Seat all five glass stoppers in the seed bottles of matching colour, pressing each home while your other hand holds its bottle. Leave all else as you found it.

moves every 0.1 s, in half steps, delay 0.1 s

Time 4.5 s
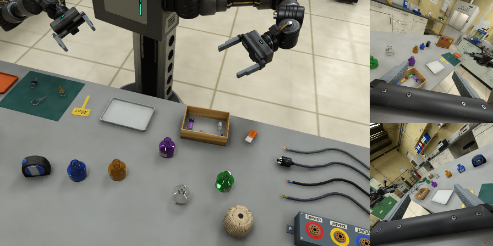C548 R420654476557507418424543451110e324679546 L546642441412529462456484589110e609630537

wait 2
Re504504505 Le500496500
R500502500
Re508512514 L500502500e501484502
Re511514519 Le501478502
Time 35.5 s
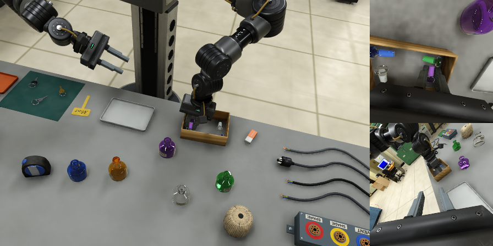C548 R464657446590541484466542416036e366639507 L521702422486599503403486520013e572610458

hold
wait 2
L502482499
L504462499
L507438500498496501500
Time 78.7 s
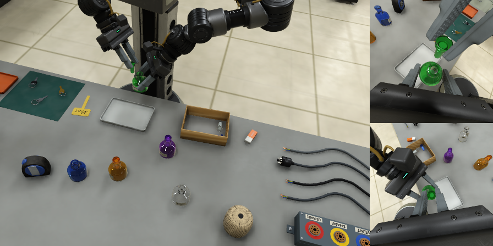C548 R470654445551582473453500412021e386608497 L473675447435575484475500597054e578607463

R529502509
R524506510 L501498502
R514508505
R504510502
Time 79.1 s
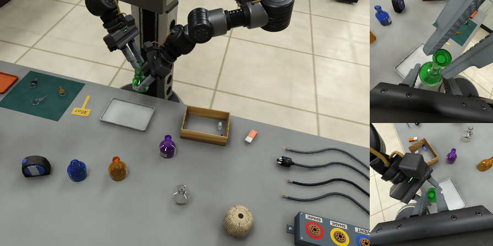C548 R476655446550582473453500412021e391608497 L473675447435574484475500597054e578607463

R498512501
R498514501
hold
hold
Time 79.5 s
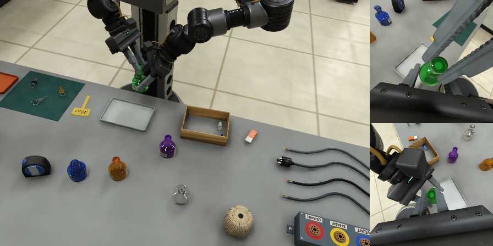C548 R476658447550582473453500412021e391610497 L473675447435575484475500597054e578607463

R500500500
hold
R500502500
R498508501
R498518501
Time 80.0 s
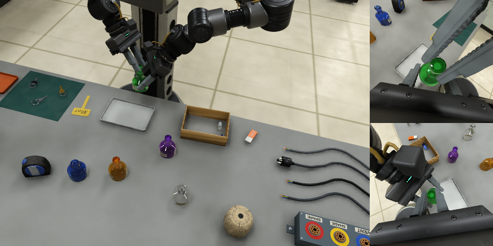C548 R476659446550582473453500412021e391610497 L473675447435574484475500597054e578607463

R498520501
R500516500498500501510
R500508500498500501507
hold
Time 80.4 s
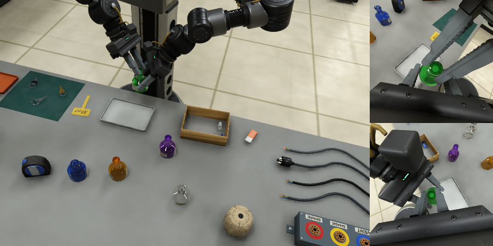C548 R476662446550582473453499412021e390612497 L473675447435575484475500597054e578607463

hold
hold
hold
R501492502
R503484500
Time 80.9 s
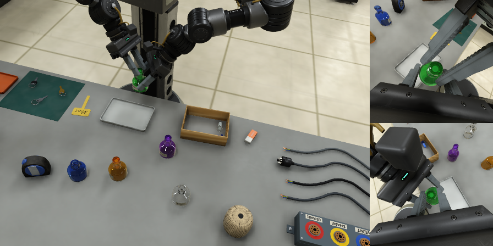C548 R476662446550582473453499412028e391613497 L473675447435575484475500597054e578607463

R504480499
R503480498
R502486499
hold
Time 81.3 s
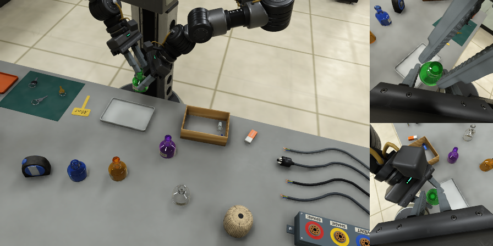C548 R477658446550582473453499412028e392610497 L473675447435574484475500597054e578607463

hold
R498500501500500500472
hold
hold
R500500500
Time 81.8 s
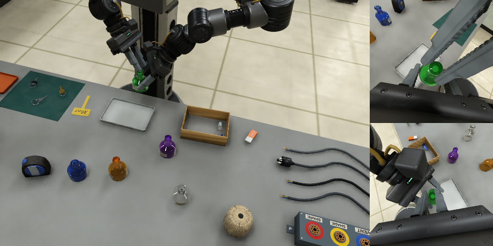C548 R477658446550582473453499412011e392609497 L473675447435575484475500597054e578607463

hold
R500508500
R500514500
hold
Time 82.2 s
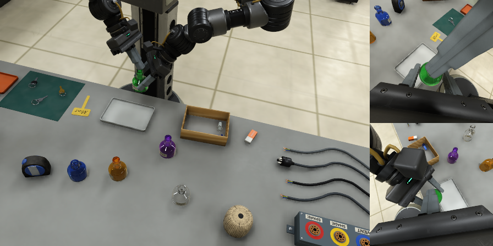C548 R477659446550582473453499412000e392610497 L473675447435575484475500597054e578607463

hold
R498506501
hold
hold
R500512500
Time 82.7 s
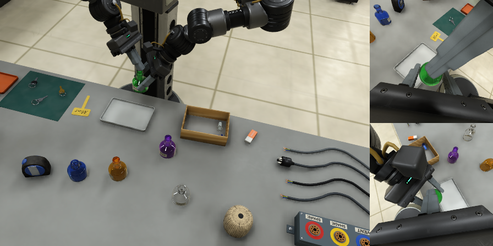C548 R477659446550582472453499412000e391611497 L473675447436575484475500597054e578607463

R500516500
R498522501
R498522501
R498520501
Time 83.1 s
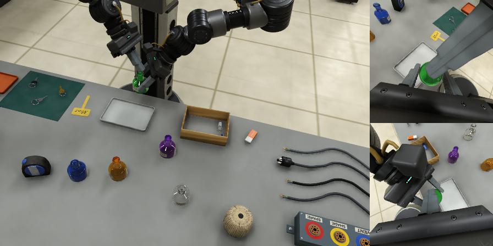C548 R477661446550582472453499412000e391611497 L473676447436575484475499597054e577607463

hold
hold
R500502500
R498486501501500502536
R493470500501500502500
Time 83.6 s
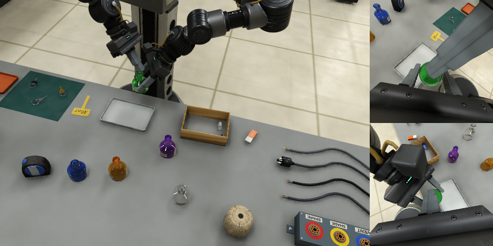C548 R477660446550582472453499412000e391611497 L472676446435575484475500597054e577607462

R487462502 L504498499
R478462501 L513504491
R476470500e478470504 L524506475
R483482500 L542508455502492499500
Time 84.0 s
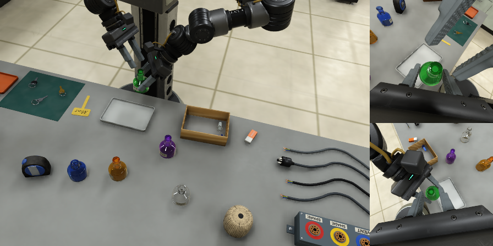C548 R473653446550582473453499412036e389606497 L474675445435574484475500597054e579607464

L557510436502482496500
L568512423504474495500
L572512416503470493500
L574510414503468493500
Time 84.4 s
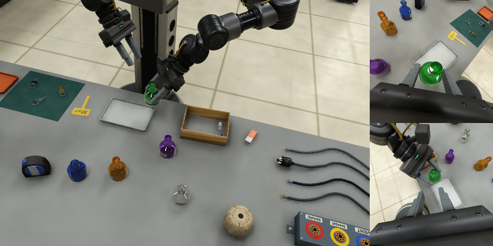C548 R472651446550582473453499412036e387604497 L486677431440576477462499593054e584608469

L575510413501466494500e513498515
L575510413500466497500e508496511
L575510413500468497500
L575510413500466497500
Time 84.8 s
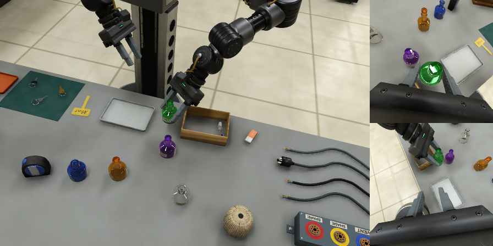C548 R472651446550582473453499412036e387603497 L502679413449578465442499581054e587608472

L575510416500466497500
L575510416498466497500
L574508414496466498500
L575508413496466501500
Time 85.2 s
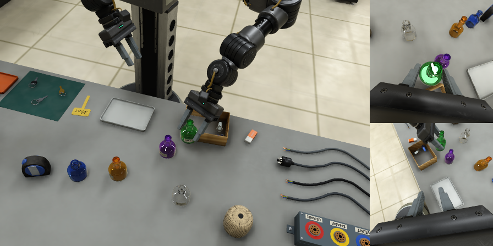C548 R472651446550582473453499412036e387603497 L518682394460579453424500565054e586609471

L575508413496466501500
L577510415496466501500e482500479
L573512417494468502500e478500476
L568522421494468502500
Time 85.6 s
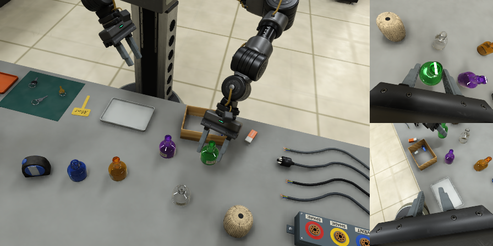C548 R472651446550582473453499412036e387603497 L535684376472578443410500545054e583610468

L561538431494470502500
L540550453494476502500
L519554479496486501500
L505542494497492500500
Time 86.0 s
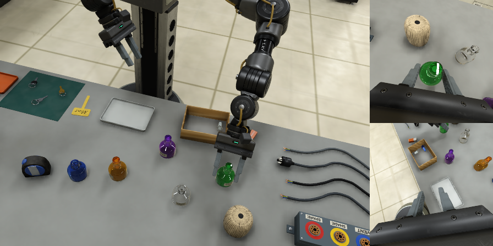C548 R472652446550582473453499412036e387603497 L546693364482575436404500527054e577613462

L497526500498498501520
L497512502
L500504503500500500500
hold
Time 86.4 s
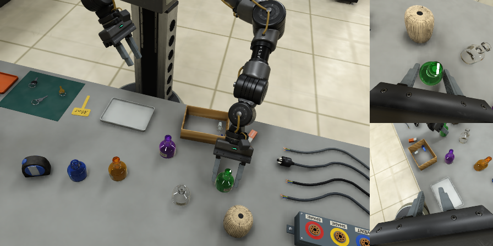C548 R472651446550582473453499412036e387603497 L546698363483574435403500525065e575616461

hold
hold
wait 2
R498500501500500497500 L499484506
R497502500501500492500 L501468512
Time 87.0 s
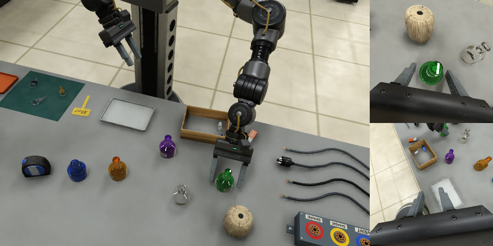C548 R472651446550582473453499412036e387603497 L546698363483574435403500525074e575616461

R493504500502500486500 L504452526508498497500
R491506501503502480500 L503444545515498494460
R488506501505502476500 L502454570523496491460
R488508501507500473500 L501476590531494488460
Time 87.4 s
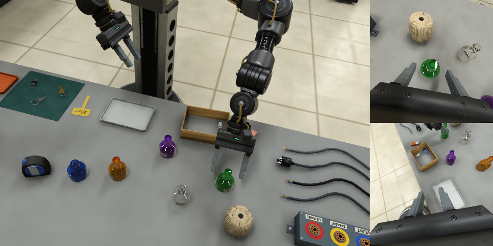C548 R471652446557578474453505412036e382609498 L547689369485578439403500524074e580612465

R488508501506500471500 L500492599534494485500
R486510501506500471500 L500502602537494486500e500478503
R486510501508500470500 L498508606537494486500e495478496
R486508501509500471500 L498506606537494486500
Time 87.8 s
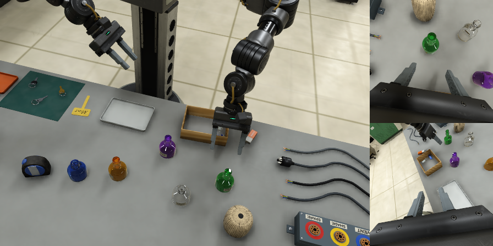C548 R469654446571566477455519413036e373620501 L547686388495590457402504521074e583607468

R486506501509500471500 L497506608535494484460
R487506499509498471500 L499506607535494484469
R488508501508498474500 L500504599534494485500
R490506500506498478500 L499502587531494488500e482480486
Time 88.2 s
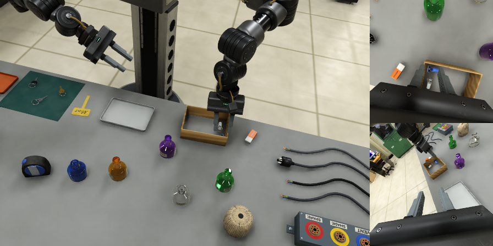C548 R466656446584551481460533414036e367632505 L546687410506598480402510518033e582605467

R491504501505500484500 L498502568523496491500e483478487
R494502502503500490500 L498502548515496494500e490478493
L500502527509498496500e494490495
R500500500500500497500 Le494498495
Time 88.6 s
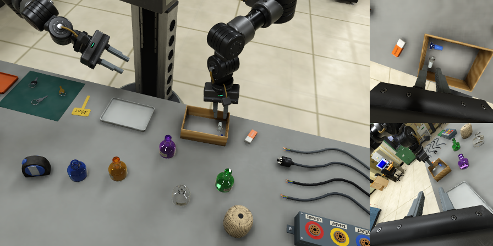C548 R464657446589542484466541416036e365638507 L546688425513599496402514517021e580601465

hold
hold
hold
hold
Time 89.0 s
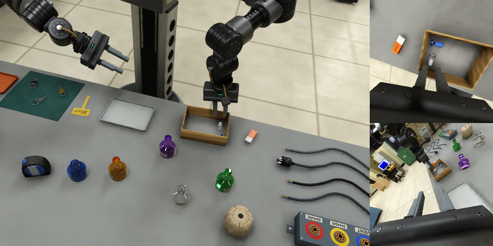C548 R464657446590540484466542416036e365638508 L546688426514599498402514517021e579601464

L504516502500504500500
L507534500500508500500
L510550500
L509554499501504502500
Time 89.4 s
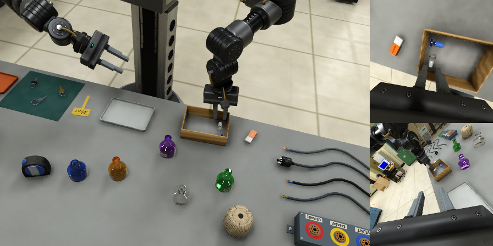C548 R464657446590540484466542416036e365638508 L547693426514599497403514520021e579602464

L506546498
L504530499
L501514502
hold
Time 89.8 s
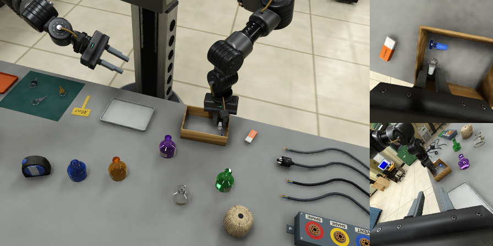C548 R464657446590541484466542416036e365638508 L549701426513599498403514521021e579605464

hold
L499500498499500498479
hold
R500500500 L500500500500500500500
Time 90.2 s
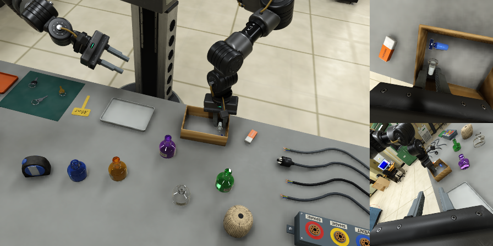C548 R464657446590541484466542416036e365638508 L548702425514599497403514521015e578606464

hold
hold
hold
L496484501
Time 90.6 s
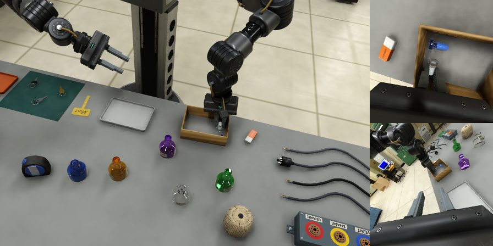C548 R464657446590541484466542416036e365638507 L549702426514599497403514521012e578606464

L494464502
L490440503498502501500
L486424505500504503500e512470513
L476424508500514510500
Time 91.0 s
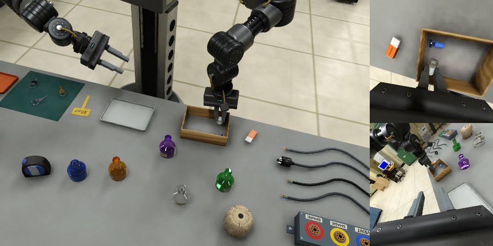C548 R464657446590540484466542416036e365638507 L547693426513599496403513522012e580604465

L463434510500524517500
L448452513498528521500
L437466516498530521500
L430478519495530521500
